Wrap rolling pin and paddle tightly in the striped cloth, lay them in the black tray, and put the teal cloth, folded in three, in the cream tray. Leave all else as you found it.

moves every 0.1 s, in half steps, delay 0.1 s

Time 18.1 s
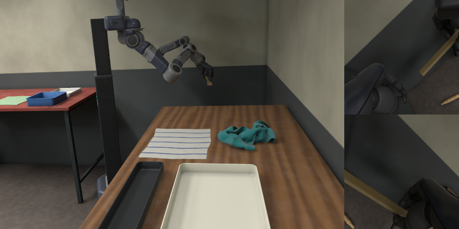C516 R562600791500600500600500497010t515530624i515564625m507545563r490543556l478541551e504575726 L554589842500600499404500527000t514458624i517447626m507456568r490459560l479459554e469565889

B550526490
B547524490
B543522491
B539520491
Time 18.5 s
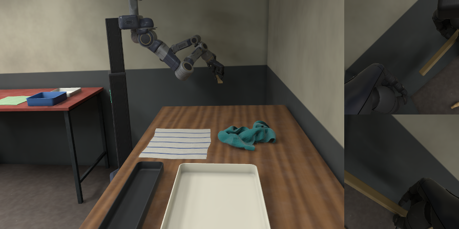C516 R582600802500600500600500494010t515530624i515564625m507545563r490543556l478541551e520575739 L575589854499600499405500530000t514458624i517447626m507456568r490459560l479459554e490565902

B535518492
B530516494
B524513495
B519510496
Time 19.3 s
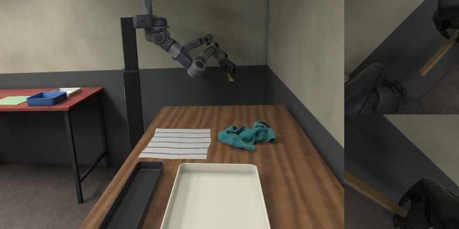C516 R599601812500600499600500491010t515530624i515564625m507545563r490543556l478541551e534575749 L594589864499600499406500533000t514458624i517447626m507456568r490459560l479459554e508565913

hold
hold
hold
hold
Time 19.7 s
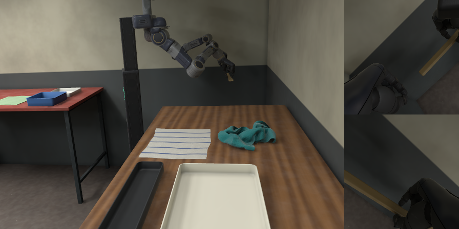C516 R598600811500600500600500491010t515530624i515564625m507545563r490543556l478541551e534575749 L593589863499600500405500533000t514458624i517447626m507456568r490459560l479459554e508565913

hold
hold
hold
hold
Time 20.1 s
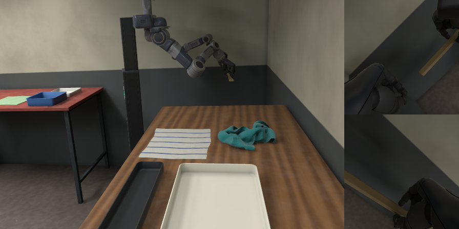C516 R598600812500600500600500491010t515530624i515564625m507545563r490543556l478541551e534575749 L593589863500600500405500533000t514458624i517447626m507456568r490459560l479459554e508565913

R498500499 L498500499
R498504499 L498504499
R498512499e502512501 L498512499e503512499
R497518501e503520502 L497518501e503520499
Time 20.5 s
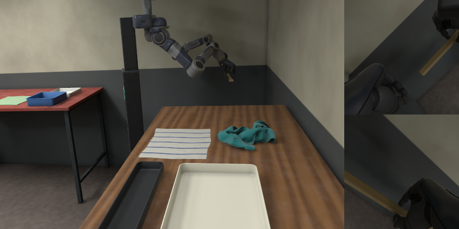C516 R598601811500600500600500491010t515530624i515564625m507545563r490543556l478541551e534575749 L593589863500600499405500533000t514458624i517447626m507456568r490459560l479459554e508565913

R497522501e503526502 L497524501e503526499
R498528499e502530501 L498528499e503530499
R498536499t503520493e502536501 L498534499e503536499
R498540499e502540501 L498540499e501540498
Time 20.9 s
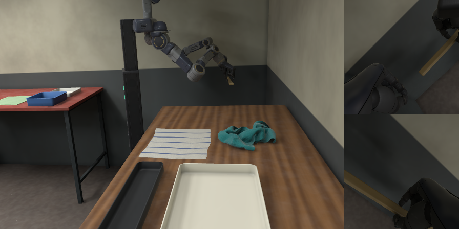C516 R598609811500600500600500491010t515530624i515564625m507545563r490543556l478541551e534583749 L593597863499600500405500533000t514458624i517447626m507456568r490459560l479459554e508573913

R498544499e499542502 L498546499e499544497
R498548499e497542501 L498548499e498544496
R497542501e499540502 L497542501e501540498
R497538501e502540501 L496538499e501540498
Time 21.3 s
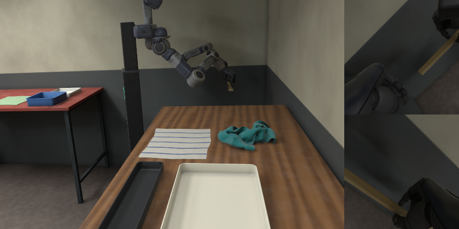C516 R598618811500600500600500491010t516530624i515564625m507545563r490543556l478541551e533591749 L593606863499600500405500533000t514458624i517447626m507456568r490459560l479459554e508581913

R498538499e502538501 L497538498e503540499
R498538499e502538501 L498538499e503538499
R498538499e502538501 L498538499e503538499
R498538499e502540501 L498540499e501540498
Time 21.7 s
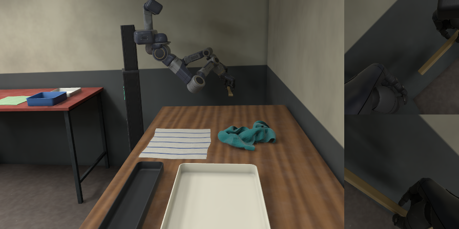C516 R598627811500600500600500491010t516530624i515564625m507545563r490543556l478541551e533600749 L593615863499600500405500533000t514458624i517447626m507456568r490459560l479459554e507590913

R498540499e502540501 L498540499e501540498
R498538499e502538501 L498538499e503540499
R498538499e502540501 L498538499e501540498
R498536499e502540501 L497538501e501540498
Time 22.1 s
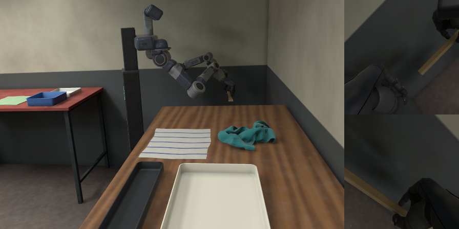C516 R598636811500600500600500491010t516530624i515564625m507545563r490543556l478541551e533609749 L593625863499600500405500533000t514458624i517447626m507456568r490459560l479459554e507599913

R497536501e502538501 L497536501e503538499
R497536501e502538501 L498536499e503538499
R497540501e502540501 L498540499e501540498
R498540499e502540501 L498540499e501540498
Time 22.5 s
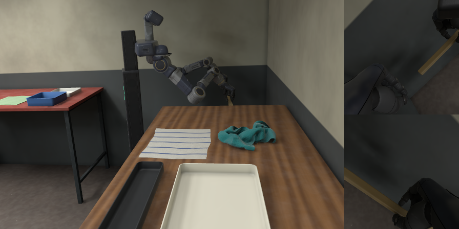C516 R598645812500600500600500491010t516530624i515564625m507545563r490543556l478541551e533618749 L593633863500600500405500533000t514458624i517447626m507456568r490459560l479459554e508608913

R498538499e502540501 L498538499e503538499
R498540499e502540501 L498540499e501540498
R498540499e502540501 L497540501e501540498
R498538499e502540501 L497536501e503540499
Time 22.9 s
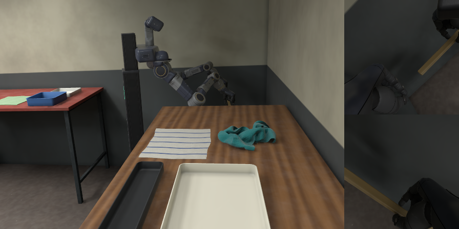C516 R598655811500600500600500491010t516530624i515564625m507545563r490543556l478541551e533627749 L593643863499600500405500533000t514458624i517447626m507456568r490459560l479459554e508617913

R498538499e502540501 L498538499e503540499
R500540500t501520494e501540503 L498542499e501542498
R500540500e501540503 L498540499e501540498
R497536501e502538501 L498536499e503538499
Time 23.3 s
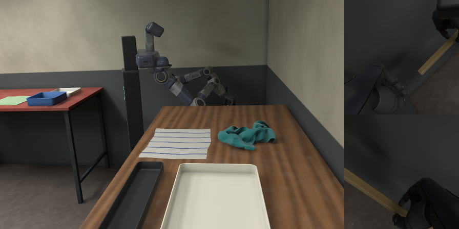C516 R599664811500600500600500491010t515530624i515564625m507545563r490543556l478541551e533636749 L593652863499600500405500533000t514458624i517447626m507456568r490459560l479459554e508626913

R497538501e502538501 L498538499e503538499
R498540499e500540500 L498540499e501540498
R498538499e502540501 L497538501e501540498
R498538499e502540501 L497540501e500540500
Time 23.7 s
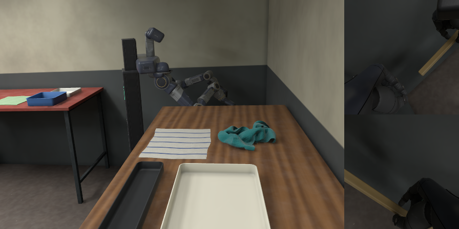C516 R598673811500600500600500491010t515530624i515564625m507545563r490543556l478541551e533645749 L593661863499600500405500533000t514458624i517447626m507456568r490459560l479459554e508635913

R498538499e502540501 L500540500e501540498
R498538499e502538501 L500536500e503538499
R498538499e502538501 L498536499e503538499
R498538499e502540501 L498538499e501540498
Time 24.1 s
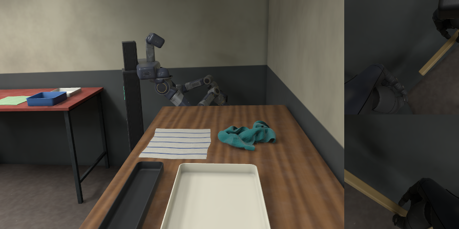C516 R598682811500600500600500491010t515530624i515564625m507545563r490543556l478541551e533654749 L593670863499600499405500533000t514458624i517447626m507456568r490459560l479459554e508644913

R498538499e502540501 L498540499e501542498
R500540500e502540501 L498542499e500542500
R499540502e502540501 L497540501e500540500
R497538501e502540501 L497538501e500540500
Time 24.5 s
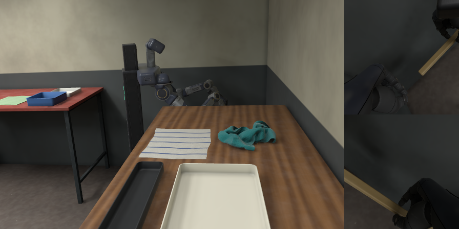C516 R598692811500600500600500491010t515530624i515564625m507545563r490543556l478541551e534666749 L593681863499600500405500533000t514458624i517447626m507456568r490459560l479459554e508656913

R498534499e502538501 L498534499e503538499
R498528499e504536501 L500528500e504534501
R498522499e504528501 L500520500e504526501
R500516500e502518501 L498514499e503518499
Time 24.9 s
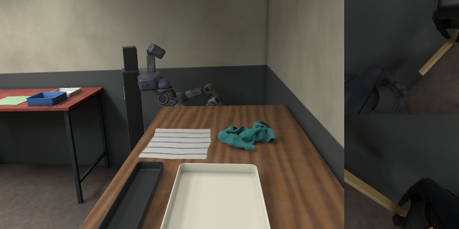C516 R598699811500600500600500491010t515530624i515564625m507545563r490543556l478541551e534672749 L593687863499600500405500533000t514458624i517447626m507456568r490459560l479459554e508662913

R500508500e502510501 L498510499e501510498
hold
hold
hold
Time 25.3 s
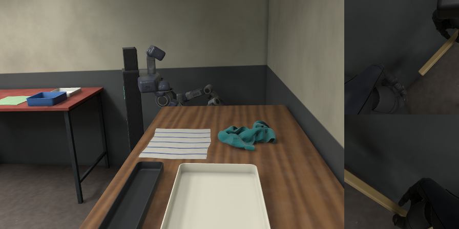C516 R598700812500600500600500491010t515530624i515564625m507545563r490543556l478541551e534675749 L593688863499600500405500533000t514458624i517447626m507456568r490459560l479459554e508665913

hold
R498502499
R498506499 L498504499
R498514499e500514500 L498514499e501516498
R498524499e502526501 L497524501e501528498
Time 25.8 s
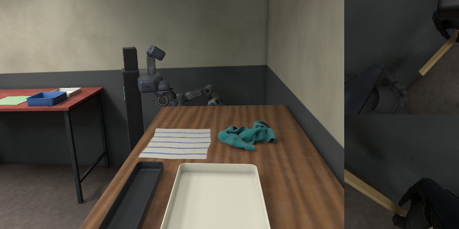C516 R598701811500600500600500491010t515530624i515564625m507545563r490543556l478541551e534675749 L593689863500600500405500533000t514458624i517447626m507456568r490459560l479459554e508665913

R500532500e502536501 L500534500e503536499
R499540502e501540503 L500540500e500540500
R497548501e497544501 L498548499e498544499
R498546499e497544501 L498546499e498544499
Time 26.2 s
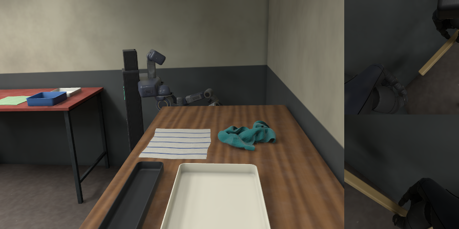C516 R598710812500600500600500491010t515530624i515564625m507545563r490543556l478541551e534683749 L593698863499600499405500533000t514458624i517447626m507456568r490459560l479459554e508672913

R498544499e497542501 L498544499e498544499
R500538500e500538500 L498538499e501540498
R500536500e502538501 L498536499e500538500
R498538499e500540500 L498538499e500540500
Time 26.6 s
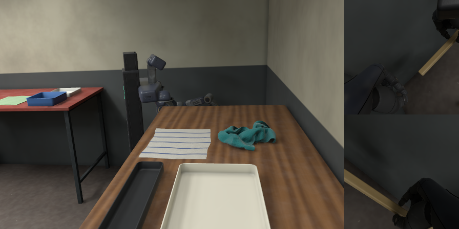C516 R598721811500600500600500491010t515530624i515564625m507545563r490543556l478541551e534694749 L593709863500600500405500533000t514458624i517447626m507456568r490459560l479459554e508684913

R498538499e500540500 L499538502e500540500
R498538499e500540500 L499538502e500540500
R500536500e502538501 L500538500e503538499
R500538500e502540501 L498538499e501540498
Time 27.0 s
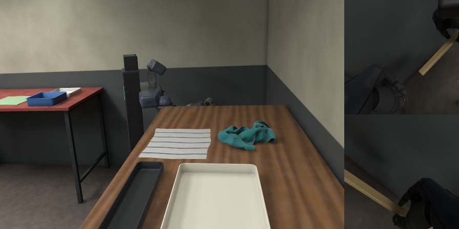C516 R598730811500600500600500491010t515530624i515564625m507545563r490543556l478541551e534703749 L593718863499600500405500533000t514458624i517447626m507456568r490459560l479459554e508693913

R498540499e500540500 L498540499e501542498
R497540501e500540500 L498540499e501540498
R499536502e502538501 L498536499e503538499
R500538500e502540501 L500538500e501540498
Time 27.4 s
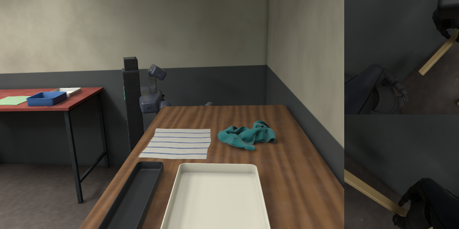C516 R598738812500600500600500491010t515530624i515564625m507545563r490543556l478541551e533710749 L593726863499600500405500533000t514458624i517447626m507456568r490459560l479459554e508700913

R498540499e500542500 L500540500e501542498
R498540499e500542500 L498540499e500540500
R500538500e500540500 L498538499e500540500
R500538500e500540500 L500538500e500540500
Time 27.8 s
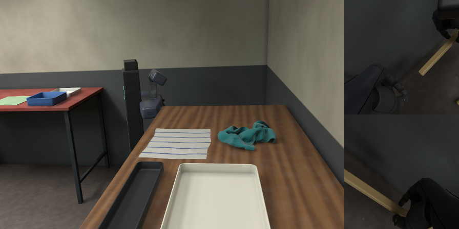C516 R598747811500600500600500491010t515530624i515564625m507545563r490543556l478541551e534719749 L593735863499600500405500533000t514458624i517447626m507456568r490459560l479459554e508709913

R500536500e502540501 L500536500e503540499
R498530499e504538501 L498530499e504536501
R498520499e504528501 L498520499e503528502
R500510500 L499510502
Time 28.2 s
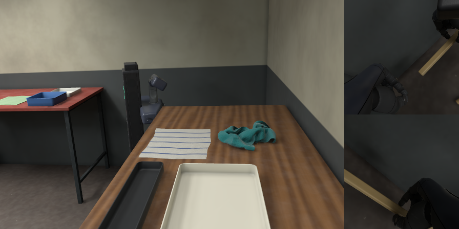C516 R598755811500600500600500491010t515530624i515564625m507545563r490543556l478541551e534728749 L593743863499600500406500533000t514458624i517447626m507456568r490459560l479459554e508718913

hold
hold
hold
hold
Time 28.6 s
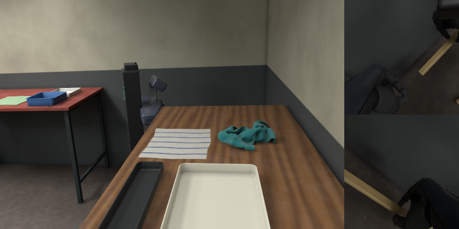C516 R598755811500600500600500491010t515530624i515564625m507545563r490543556l478541551e534730749 L593743863499600500405500533000t514458624i517447626m507456568r490459560l479459554e508719913

hold
L477546492t500501500i500499500r500500501l501500501
L456592483500498500500t500514501i499487501m500500503r500500502l501501502
L449608479501496498500t500528501i498474501m500500505r500500503l500501504
L450604475501496498500t500530500i498471500m500500505r500499503l500501504e439560480
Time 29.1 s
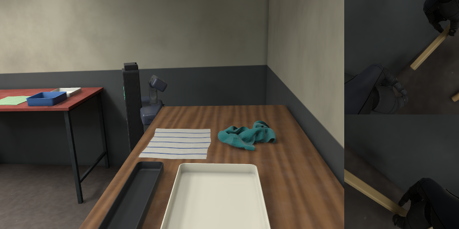C516 R598755811500600500600500491010t515530624i515564625m507545563r490543556l478541551e534730749 L588754862499600500405500532000t514461624i517444626m507456569r490459561l479460555e502726912

L454604468i499480499r500500502l500501503e444554476
L459604464500498500500t501509499i500492499m500500502r500500502e448550466
L466602457e457542460
L473596449e471534460
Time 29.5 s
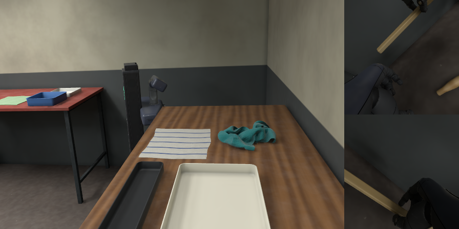C516 R598755811500600500600500491010t515530624i515564625m507545563r490543556l478541551e534730749 L577780854500600500405500530039t515490624i516417626m507456574r490459565l479461559e487741904

L480588446r500501501e485526461
L484578447t500499500e495518463
L488572445i499501499e504512464
L492568440e514510464
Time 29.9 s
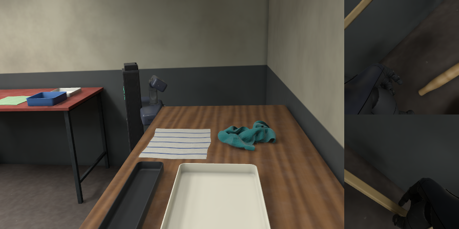C516 R598755811500600500600500491010t515530624i515564625m507545563r490543556l478541551e534730749 L573797843500600500405500530039t515490624i516417626m507456575r490460566l479461559e485745897

L495564435e522506462
L497562431e531502460
L499556428e540496457
L504550424e549490451
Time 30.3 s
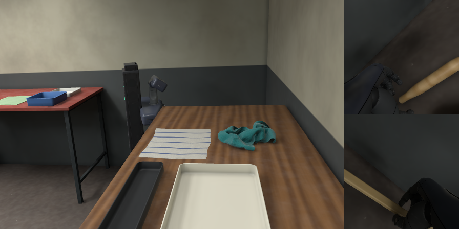C516 R598755811500600500600500491010t515530624i515564625m507545563r490543556l478541551e534730749 L572813829499600500405499530038t515489624i515418625m507456575r490460566l479461559e490746889

L511544421e555484441
L513538425e552482434
L507520452e531488456
hold
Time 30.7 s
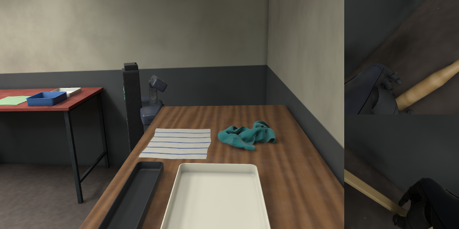C516 R598755811500600500600500491010t515530624i515564625m507545563r490543556l478541551e534730749 L574823812500600500405499530038t515489624i515418625m507456575r490460566l479461559e502743876

L501498498
L500498500
hold
hold
L500516500
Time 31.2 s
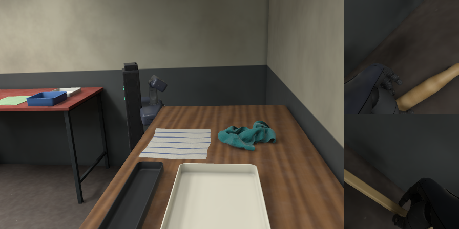C516 R598755811500600500600500491010t515530624i515564625m507545563r490543556l478541551e534730749 L574824810500600500404500530038t515489624i515418625m507456575r490460566l479461559e503743874

L502534501500498500500
L503538499
L503534499
L500520500
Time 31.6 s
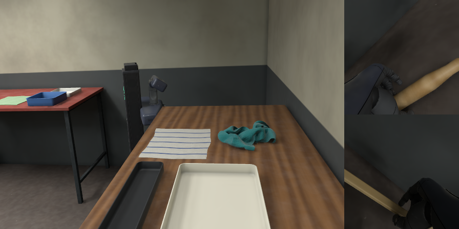C516 R598755811500600500600500491010t515530624i515564625m507545563r490543556l478541551e534730749 L575832810500600500404500529038t515489624i515418625m507456575r490460566l479461559e505742869

hold
hold
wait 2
L500502500
L500506500
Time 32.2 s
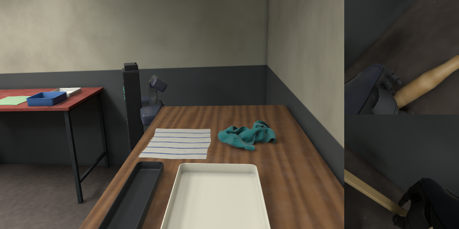C516 R598755811500600500600500491010t515530624i515564625m507545563r490543556l478541551e534730749 L575833810500600500404500529038t515489624i515418625m507456575r490460566l479461559e505742868

L500506500
L500506500
L500506500
L500506500
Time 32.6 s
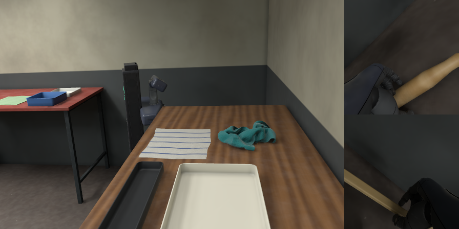C516 R598755811500600500600500491010t515530624i515564625m507545563r490543556l478541551e534730749 L575835810500600500404500529037t515489624i515418625m507456575r490460566l479461559e505742867

L500508500
L500498500
Li501498501
hold
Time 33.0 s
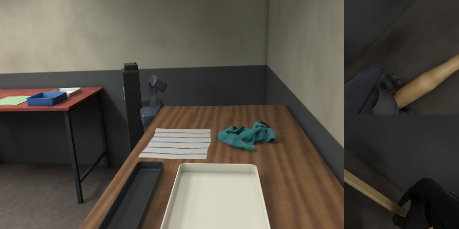C516 R598756811500600500600500491010t515530624i515564625m507545563r490543556l478541551e534730749 L575835810500600500404500529038t515490624i515418625m507456575r490460566l479461559e505741866

hold
L497500501
hold
hold
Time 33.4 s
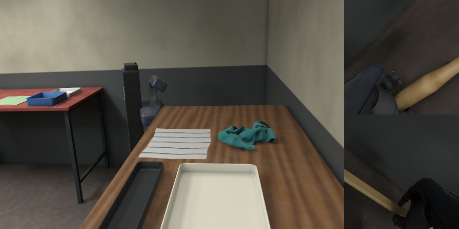C516 R598755811500600500600500491010t515530624i515564625m507545563r490543556l478541551e534730749 L575835810500600500404500529038t515489624i515417626m507456575r490460566l479461559e505742867

hold
L498496499
L497492501t500495500i500503499
L499492502i500504499
Li500504500
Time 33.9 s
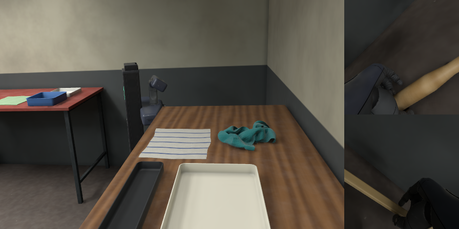C516 R598755811500600500600500491010t515530624i515564625m507545563r490543556l478541551e534730749 L575834810500600500404500529035t515487624i515419625m507456575r490460566l479461559e505742867

L500498500t500496500i500505500
hold
Lt500497500i500505500
Lt500496500i500504500
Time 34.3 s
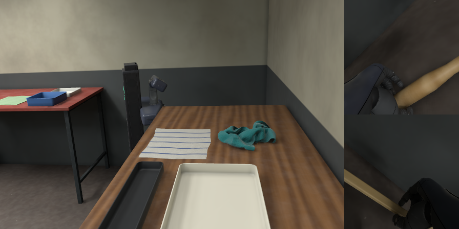C516 R598755811500600500600500491010t515530624i515564625m507545563r490543556l478541551e534730749 L575834810500600500404500529027t515483624i515425625m507456575r490460566l479461559e505742868

Li500504500
Lt500496500i500504500
Lt500496500i500504500
Lt500496500i500504500
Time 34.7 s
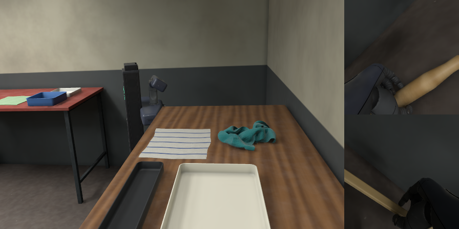C516 R598755811500600500600500491010t515530624i515564625m507545563r490543556l478541551e534730749 L575834810500600500404500529021t515479624i515430625m507456575r490460566l479461559e505742868

Lt500496500i500504500
Lt500499500i500504500
Lt500496499i500504499m500500499
Lt501486497i502513496m500500497r500500498l500499498
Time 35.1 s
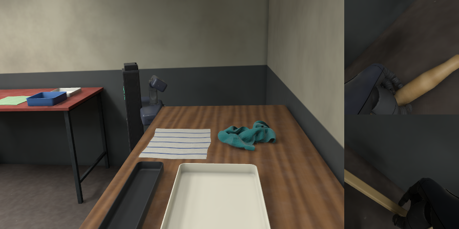C516 R598755811500600500600500491010t515530624i515564625m507545563r490543556l478541551e534730749 L575833810500600500404500529019t515478624i515432626m507456575r490460566l479461559e505742868

Lt502476493i503521492r500500497l501500497
Lt502475493i503523492m500500497
Lt502475492m500500497r500500497l501499497
L500492500m500500497r500500497l501499497
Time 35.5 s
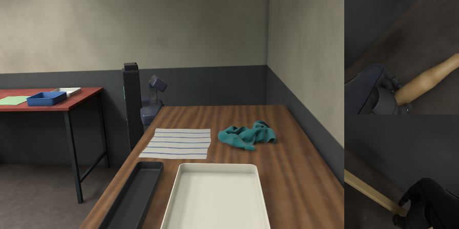C516 R598755811500600500600500491010t515530624i515564625m507545563r490543556l478541551e534730749 L575834810500600500404500529016t515476624i515434624m507456571r490460563l479461557e505742868

L500470500m500500497
L500448500t502476493i504523492m500500497r500500497l500500498
L500436500
L498436499m500500497r500499497l500500498
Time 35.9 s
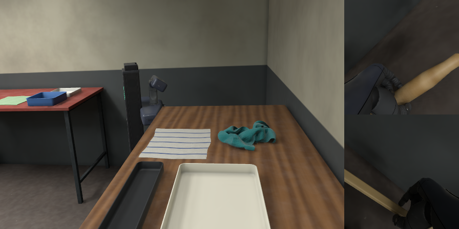C516 R598755811500600500600500491010t515530624i515564625m507545563r490543556l478541551e534730749 L575826810500600500404500529016t515475624i515433625m507456567r490460560l479460554e503743872

L498436499
L500442500m500500497l500499498
L500464500e504496512
Lm500499498r500499499
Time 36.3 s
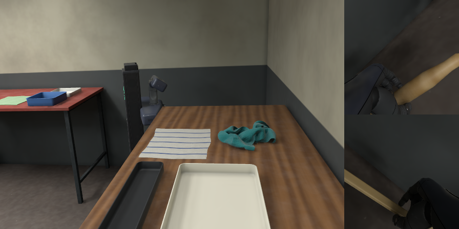C516 R598755811500600500600500491010t515530624i515564625m507545563r490543556l478541551e534730749 L575813810500600500404500529016t515475624i515433625m507456564r490459557l479460552e501744877

hold
hold
Lr499499499l500499500
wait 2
L503498499
hold
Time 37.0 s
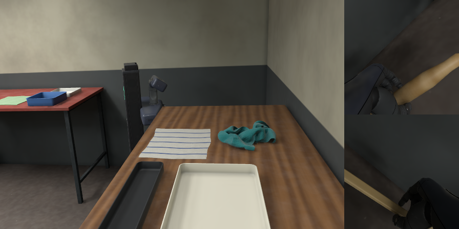C516 R598755811500600500600500491010t515530624i515564625m507545563r490543556l478541551e534730749 L575813810500600500404500529016t515475624i515433625m507455563r490458556l478458551e502743877

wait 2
R500496500 L500496500
R500492500e500494500 L500492500e500494500
R497486501e500486500 L499484502e500486500
R497480501e500480500 L497478501e500480500
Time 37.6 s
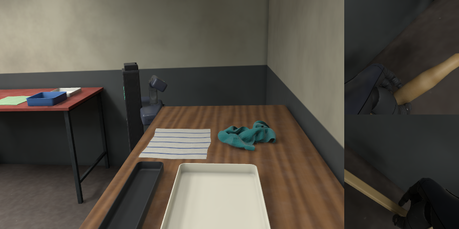C516 R599755811500600500600500491010t515530624i515564625m507545563r490543556l478541551e534729749 L575812810500600500404500529016t515475624i515433625m507455563r490458556l478458551e502742877

R500474500e500476500 L498474499e500474500
R500468500e499470502 L500468500e501468498
R500462500e500462500 L500462500e501462498
R499456502e502458501 L500456500e500460500
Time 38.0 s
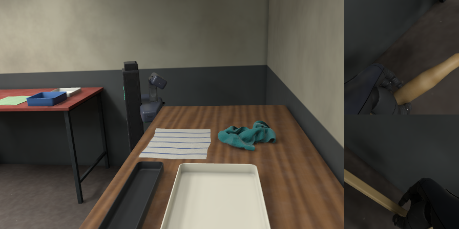C516 R598749811500600500600500491010t515530624i515564625m507545563r490543556l478541551e534724749 L575806809500600500404500529016t515475624i515433625m507455563r490458556l478458551e502737877

R500450500e503458502 L500450500e501460503
R498450499e503458502 L499450502e501460503
R498454499e502458501 L499456502e502460501
R500456500e502460501 L500458500e500460500
